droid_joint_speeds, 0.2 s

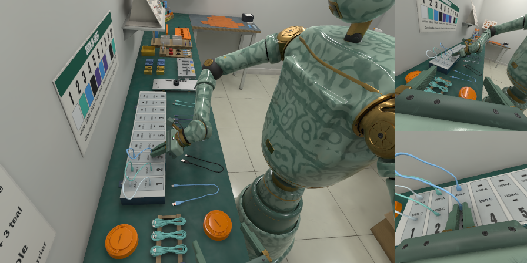R joints 66 23 -103 92 25 -83 127, 564 -95 77, 82 -4 -57, -5 -100 0, 9. L joints 3 52 4 94 157 -92 123, 408 312 227, 22 -95 -21, -97 -23 -1, 110. Torso joints 382. Base. Camera 532 495 717, -17 -73 -66, -99 15 9

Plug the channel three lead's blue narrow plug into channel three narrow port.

[-0.04, -0.04, -0.02, -0.11, -0.07, 0.09, 0.00, 1.00, 0.02, 0.00, -0.02, -0.02, 0.00, 0.00, 0.00, 0.00, 0.000, 0.000, 0.000, 0.00]
